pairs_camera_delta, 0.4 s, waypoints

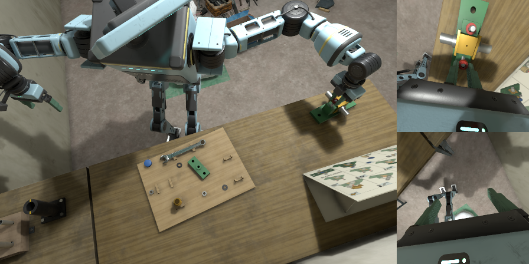R -589 -97 895, 8 42 90, -98 -11 14, 110. L 567 -131 963, 8 42 91, 44 80 -41, 21. Base. Camera 973, -8 -41 -91

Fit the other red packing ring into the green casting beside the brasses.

R: position x=+0 y=+0 z=-1 rotation rx=+0.3 ry=+0.0 rz=+0.0 | L: position x=+0 y=+5 z=+9 rotation rx=+0.0 ry=-0.1 rz=+0.1 grip=-6 | base forward=+0 left=+0 turn_left=+0.0
